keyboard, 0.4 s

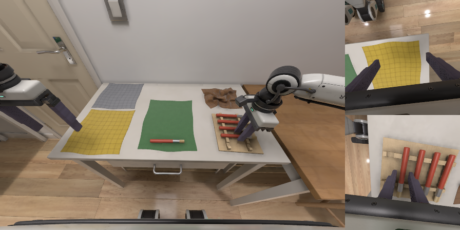R 288 422 267, 0 100 0, 7 0 100, 32. L -393 319 232, 0 100 0, -100 0 0, 128. Base. Head 0 48. Camera 1261, 0 74 67, 100 0 0

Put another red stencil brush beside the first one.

R> f9
